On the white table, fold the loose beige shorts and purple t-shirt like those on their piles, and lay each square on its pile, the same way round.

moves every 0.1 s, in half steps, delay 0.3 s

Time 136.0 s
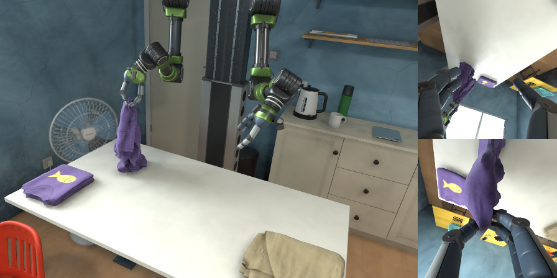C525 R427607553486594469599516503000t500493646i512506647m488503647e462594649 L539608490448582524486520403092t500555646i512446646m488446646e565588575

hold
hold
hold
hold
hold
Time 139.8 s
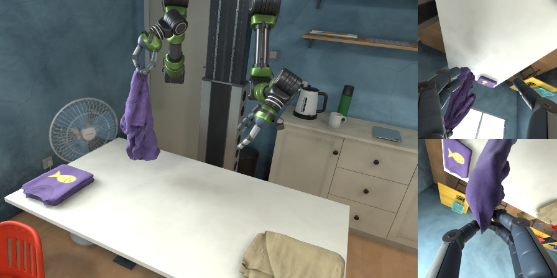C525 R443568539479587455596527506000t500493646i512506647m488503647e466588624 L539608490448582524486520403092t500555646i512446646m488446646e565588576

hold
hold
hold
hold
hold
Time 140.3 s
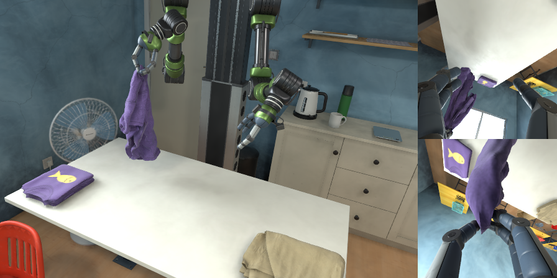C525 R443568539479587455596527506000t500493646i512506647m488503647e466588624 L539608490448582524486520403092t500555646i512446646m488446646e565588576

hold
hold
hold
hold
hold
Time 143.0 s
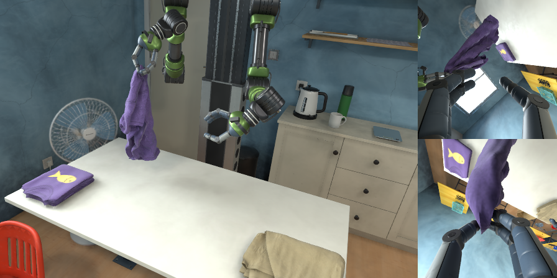C525 R443568539479587455596527506000t500493646i512506647m488503647e466588624 L508605499413530539495574433042t500530646i512471647m488471647e561588575

L457494511545484513500
L457494511545482511500
L459494511545484511500
L461494511545484509500
L463494511545484509500
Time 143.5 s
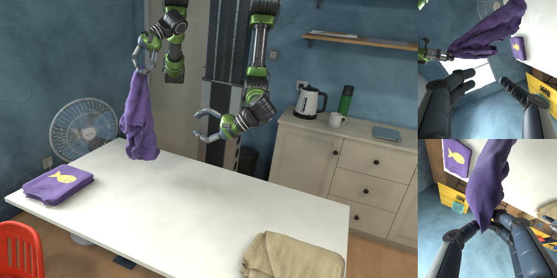C525 R443568539479587455596527506000t500493646i512506647m488503647e466588624 L499604501407509534494591459042t500530646i512471647m488471647e560588576

L463494509547484507500
L463494509547484507500
L464494507547486507500
L464492507547486507500
L464492507546486505500
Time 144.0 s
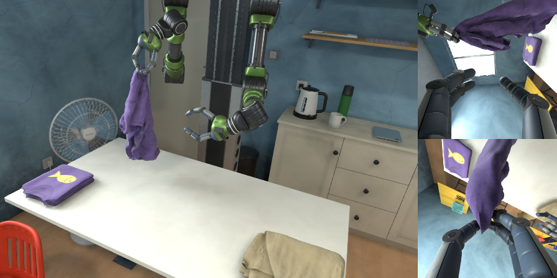C525 R443568539479587455596527506000t500493646i512506647m488503647e466588624 L492603503403495525491599485042t500530646i512471647m488471647e558588577

L466492506546486503500
L466492506546488503500
L466492506546488503500
L466492506548488503500
L466490506548490501500
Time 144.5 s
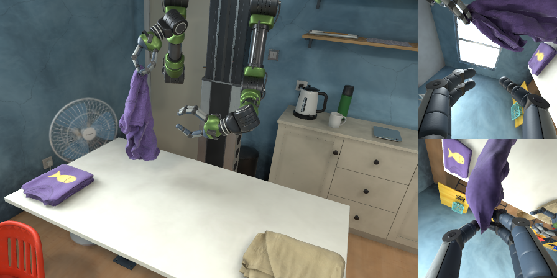C525 R443568539479587455596527506000t500493646i512506647m488503647e466588624 L484601503402485510488597520042t500530646i512471647m488471647e557589579

L468490506548490501500
L469490508548492499500
L469490510548492499500
L469490512548494499500
L469490512548494499500
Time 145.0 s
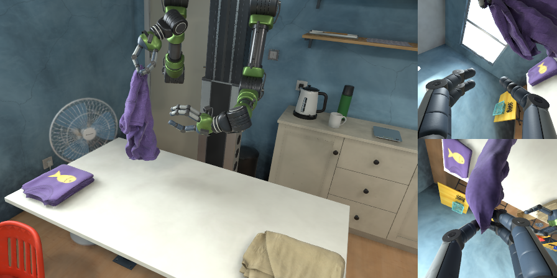C525 R443568539479587455596527506000t500493646i512506647m488503647e466588624 L477600503401483497484585550042t500530646i512471647m488471647e555589580

L469490514548496497500
L467490516548496495500
L469488518550498494500
L470488522550498494500
L470488526548500493500
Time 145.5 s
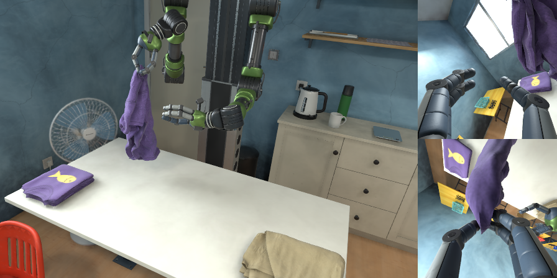C525 R443568539479587455596527506000t500493646i512506647m488503647e466588624 L471598505402488488483564575042t500530646i512471647m488471647e554589582

L470488528548502493500
L470488532547502491500
L472488534547504491500
L474488536543504491500
L478490534539506491500
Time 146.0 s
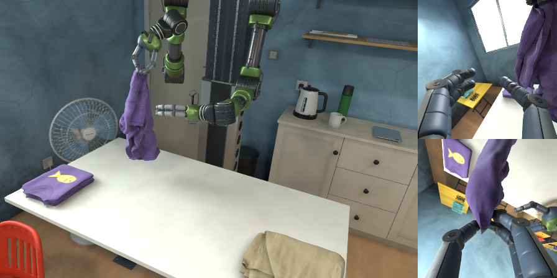C525 R443568539479587455596527506000t500493646i512506647m488503647e466588624 L464597509401498485485536592042t500530646i512471647m488471647e552590583

L484490531533506492500
L486492529528506492500
L490492523522504494500
L493496519516502497500
L497496512
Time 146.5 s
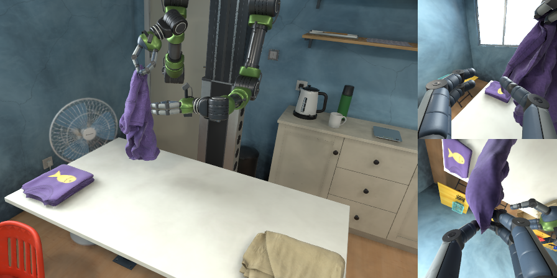C525 R443568539479587455596527506000t500493646i512506647m488503647e466588624 L460595516401509489489509599042t500530646i512471647m488471647e551590584

hold
hold
hold
L496498504
L492500505
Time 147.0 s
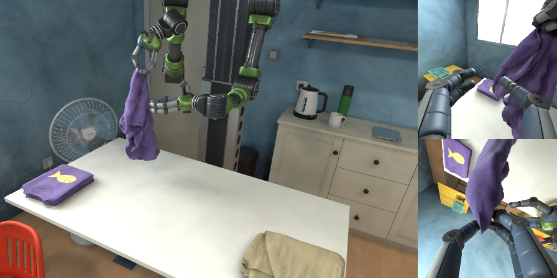C525 R443568539479587455596527506000t500493646i512506647m488503647e466588624 L458594518401512491491500600042t500530646i512471647m488471647e551590585

L487500509
L483500511
L477500514
L473500516
L467500516
L463500519
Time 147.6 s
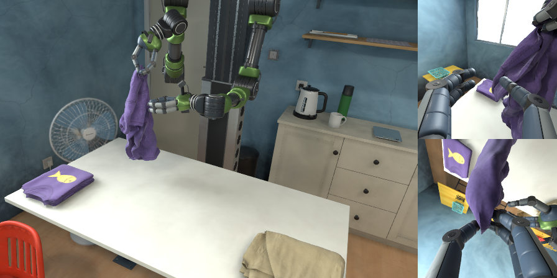C525 R443568539479587455596527506000t500493646i512506647m488503647e466588624 L456594519401512491491500600042t500530646i512471647m488471647e551590585

L461502521500502498500
L459502521
L460500523
L460500523500500500500
L460500523
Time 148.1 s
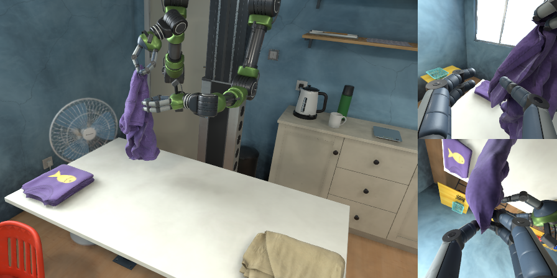C525 R443568539479587455596527506000t500493646i512506647m488503647e466588624 L449595522401512491491500600042t500530646i512471647m488471647e548590585

L459500521
L461500517
L465500513
L471500508
L474500506
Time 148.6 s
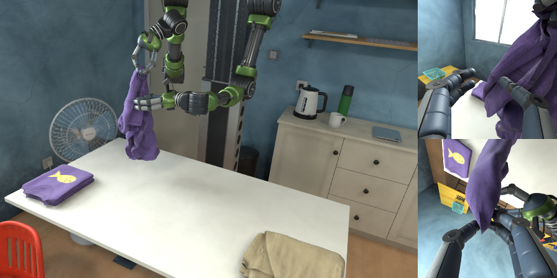C525 R443568539479587455596527506000t500493646i512506647m488503647e466588624 L441595526401512491491500600042t500530646i512471647m488471647e546589585

L480498503
L484498503
hold
hold
hold
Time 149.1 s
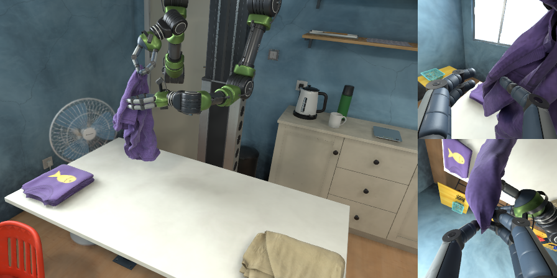C525 R442568539479587455596527506000t500493646i512506647m488503647e466588624 L435596527401512491491500600042t500530646i512471647m488471647e544589584

hold
hold
hold
hold
hold
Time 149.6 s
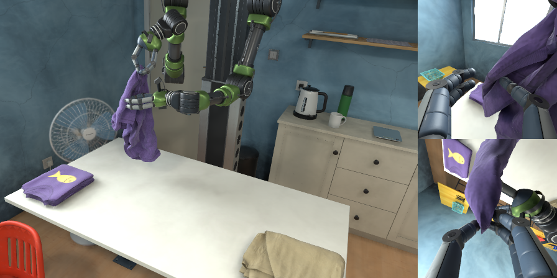C525 R442568539479587455596527506000t500493646i512506647m488503647e466588624 L434596527401512491491500600042t500530646i512471647m488471647e543588584

hold
L490500499
L480502495
L472502494
L470502494
L478500496
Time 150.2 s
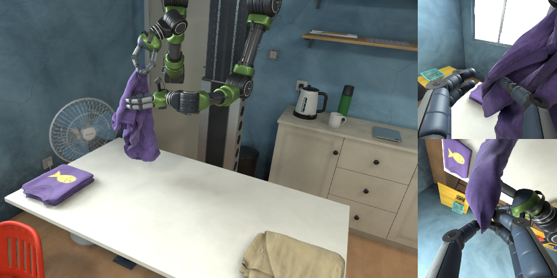C525 R443568540479587455596527506000t500493646i512506647m488503647e466588624 L434596527401512491491500600042t500530646i512471647m488471647e542588583

hold
hold
hold
hold
Lt500500499
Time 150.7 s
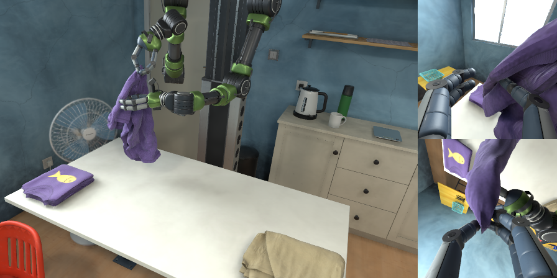C525 R442568539479587455596527506000t500493646i512506647m488503647e466588624 L429596526401512491491500600042t500530646i512471647m488471647e540587581

hold
hold
Lt500499500
hold
hold
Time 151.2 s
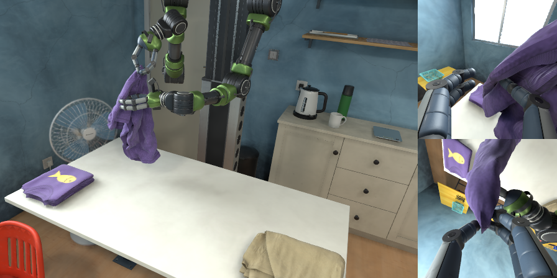C525 R443568539479587455596527506000t500493646i512506647m488503647e466588624 L429596526401512491491500600042t500530645i512471647m488471647e540587581

hold
hold
hold
hold
Lt500500501
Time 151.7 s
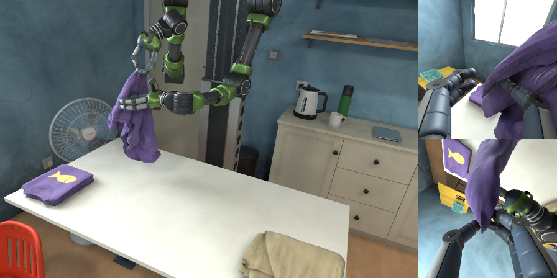C525 R442568539479587455596527506000t500493646i512506647m488503647e466588624 L429596526401512491491500600042t500530645i512471647m488471647e540587581

Lt500501501
hold
hold
hold
hold
hold
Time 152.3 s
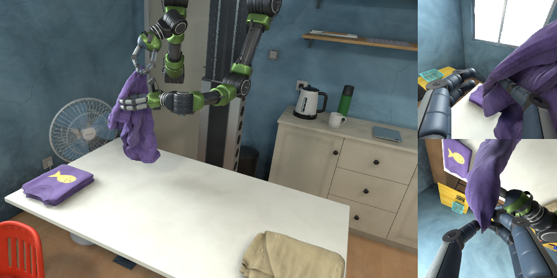C525 R442568539479587455596527506000t500493646i512506647m488503647e466588624 L429596526401512491491500600043t500531646i512471647m488471647e540587581

Lt500500499
hold
Lt500499499
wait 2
Lt500496500i500506500m500505500
hold
Lt500496501i500506500m500505500
Lt500496501i500506500m500505500
Lt500496500i500506500m500505500
Lt500494500i500506500m500505500
Lt500494500i500506500m500505500
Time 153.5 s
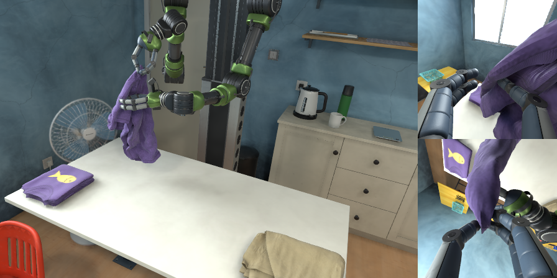C525 R442568539479587455596527506000t500493646i512506647m488503647e466588624 L429596526401512491491500600032t500526646i512478647m488477647e540587581

Lt500495500i500506500m500505500
Lt500494500i500506500m500505500
Lt500494500i500506500m500505500
Lt500494500i500506500m500505500
Lt500494500i500506500m500505500
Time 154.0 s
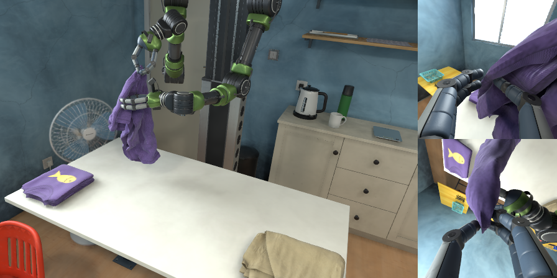C525 R442568539479587455596527506000t500493645i512506647m488503647e466588624 L429596526401512491491500600016t500518646i512486647m488484647e540587581

Lt500494500i500506500m500505500
Lt500494500i500506500m500505500
Lt500494500i500507500m500506500
Lt500494499i500506499m500506499
Lt500493499m500506499
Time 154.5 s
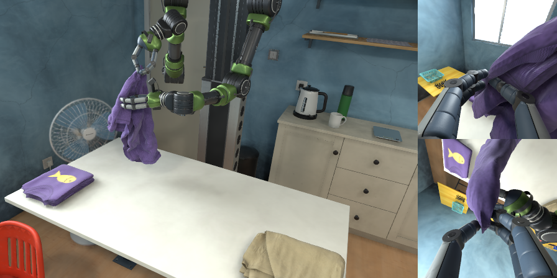C525 R442568539479587455596527506000t500493645i512506647m488503647e466588624 L429596526401512491491500600000t500509646i512494647m488491647e540587581

Lt500497498m500507499
Lt500495498i500506498m500503499
Lt500485493i500513494m500510495
Lt500475486i500520489m500517490
Lt500470482i500524486m500521488
hold
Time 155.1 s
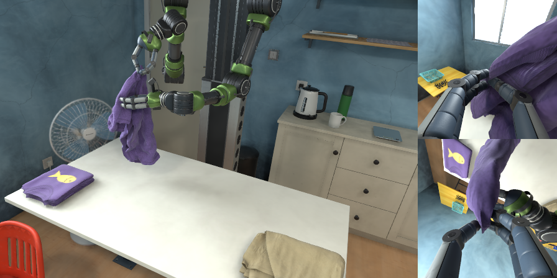C525 R442568539479587455596527506000t500493645i512506647m488503647e466588624 L429596526401512491491500600000t500509647i512496648m488495648e540587581

Lt500472483
hold
hold
hold
hold
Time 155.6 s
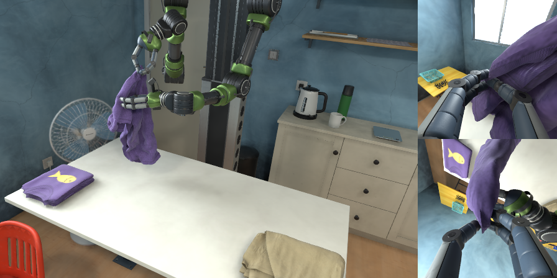C525 R442568539479587455596527506000t500493645i512506647m488503647e466588624 L429596526401512491491500600000t500507646i512497648m488495647e540587581

hold
L506498500
L514498497
L524494494
L531492492
L541488489
L547486489
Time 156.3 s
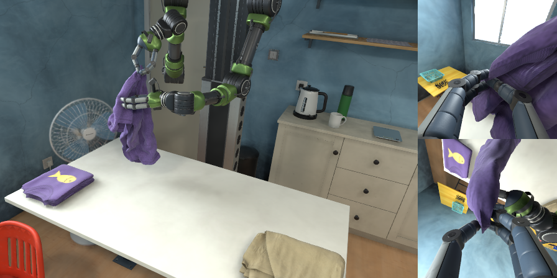C525 R442568539479587455596527506000t500493645i512506647m488503647e466588624 L430596526401512491491500600000t500507646i512497648m488495647e540587581

L553484488500500502500
L553480488
L553478490
L551476490
L548476493
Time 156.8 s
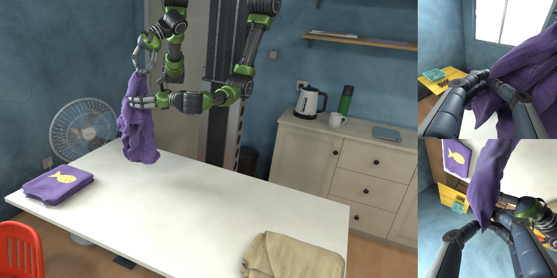C525 R443568539479587455596527506000t500493645i512506647m488503647e466588624 L440594523401512491491500600000t500507646i512497648m488495647e544588582

L540478493
L532480496
L524486498
L514490499
hold
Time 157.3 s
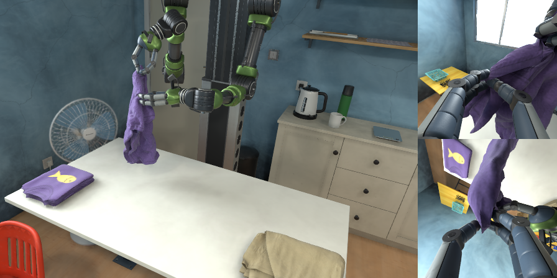C525 R443568539479587455596527506000t500493645i512506647m488503647e466588624 L449589520401512491491500600000t500507646i512497648m488495647e548589583

L502496502
hold
hold
hold
hold
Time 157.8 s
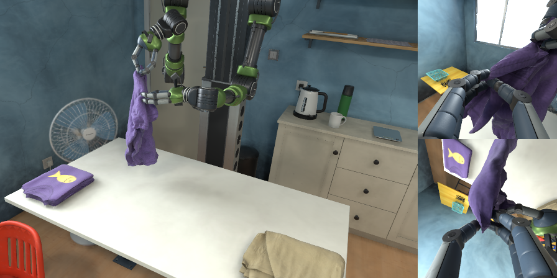C525 R443568539479587455596527506000t500493645i512506647m488503647e466588624 L450588520401512491491500600000t500507646i512497648m488495647e548589583

hold
hold
hold
hold
hold
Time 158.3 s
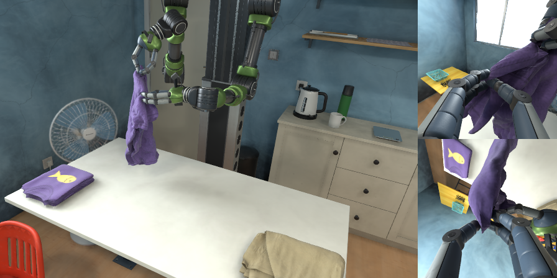C525 R443568539479587455596527506000t500493645i512506647m488503647e466588624 L450588520401512491491500600000t500507646i512497648m488495647e548589583

hold
hold
hold
hold
hold
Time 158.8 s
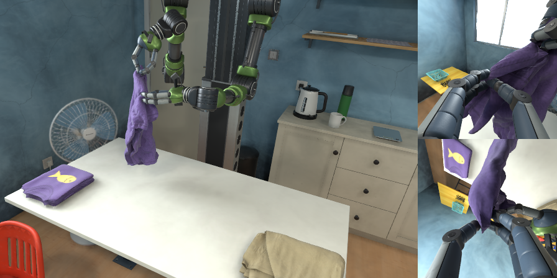C525 R443568539479587455596527506000t500493645i512506647m488503647e466588624 L450588520401512491491500600000t500507646i512497648m488495647e548589583

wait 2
Rt500526485i500480490m500480489
Rt500513491i500492494m500492494
Rt500491498i500511499m500513499
Rt500480500i500520500m500522500
Rt500474501i500524500m500524501
Rt500481502i500519501m500520501
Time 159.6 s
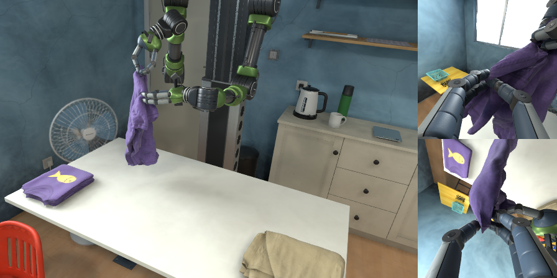C525 R443568539479587455596527506000t500492644i512508646m488504645e466588624 L450588520401512491491500600000t500507646i512497648m488495647e548589583

Rt500491500i500509500m500511500
Rt500498500i500502500m500505500
hold
hold
hold
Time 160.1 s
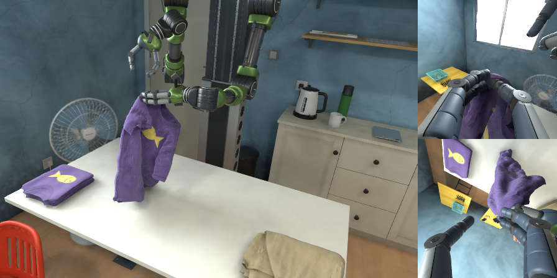C525 R443568539479587455596527506046t500468645i512531646m488530646e466588624 L450588520401512491491500600000t500507646i512497648m488496647e548589583

R500496504
hold
R500494502
R500494502
R498492506
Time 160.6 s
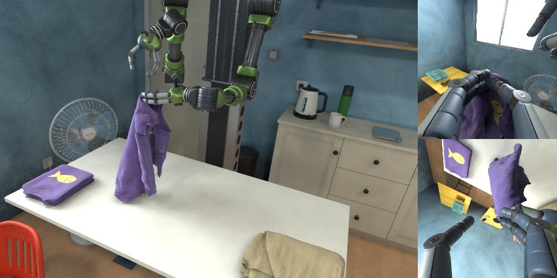C525 R443568540479587455596527506046t500468645i512531646m488531646e466588624 L450588520401512491491500600000t500507646i512497648m488496647e548589583

R495490510
R487486517
R482484523
R476480530
R473476536
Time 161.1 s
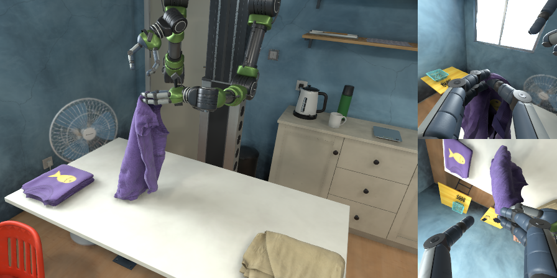C525 R442567540479587455596527506046t500468645i512531646m488531646e466588623 L450588520401512491491500600000t500507646i512497648m488496647e548589583

R469472540
R469472540
R478480530
hold
hold
